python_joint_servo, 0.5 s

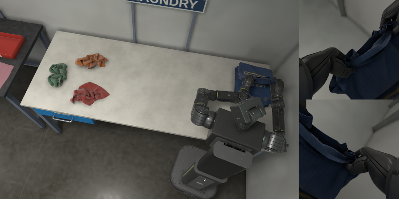R joints 19 31 -17 89 -27 -4 61, 669 -254 998, 85 17 -50, 49 10 87, 0, tips 19 46 99, 17 70 108, 1 43 107, -11 56 103, -23 58 92. L joints 53 7 -82 79 -47 -65 98, 635 -84 998, 86 -11 -50, -50 6 -87, 2, tips 15 -32 104, 18 -47 106, 4 -46 105, -11 -42 103, -23 -41 92. Torso joints 764. Base. Camera -533 320 2467, 43 15 -89, 37 -93 2
right.servo_j([0.340, 0.542, -0.303, 1.553, -0.465, -0.065, 1.064])
right.gripper.move(0.000)
right.move_thumb(0.019, 0.046, 0.099)
right.move_index(0.017, 0.070, 0.108)
right.move_middle(0.001, 0.043, 0.107)
right.move_ring(-0.011, 0.056, 0.103)
right.move_little(-0.023, 0.058, 0.092)
left.servo_j([0.921, 0.123, -1.425, 1.386, -0.814, -1.131, 1.710])
left.gripper.move(0.002)
left.move_thumb(0.015, -0.032, 0.104)
left.move_index(0.018, -0.047, 0.106)
left.move_middle(0.004, -0.046, 0.105)
left.move_ring(-0.011, -0.042, 0.103)
left.move_little(-0.023, -0.041, 0.092)
torso.move(0.764)
base.move(0.000, 0.000, 0.000)

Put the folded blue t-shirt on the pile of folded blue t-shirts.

right.servo_j([0.190, 0.482, -0.194, 1.581, -0.506, 0.012, 1.017])
right.move_thumb(0.016, 0.058, 0.092)
right.move_index(0.017, 0.067, 0.108)
right.move_middle(0.004, 0.031, 0.101)
right.move_ring(-0.011, 0.056, 0.102)
left.servo_j([0.834, 0.115, -1.466, 1.392, -0.899, -1.181, 1.747])
left.gripper.move(0.000)
left.move_thumb(0.016, -0.059, 0.090)
left.move_index(0.016, -0.029, 0.098)
left.move_middle(0.004, -0.038, 0.101)
left.move_ring(-0.011, -0.040, 0.102)
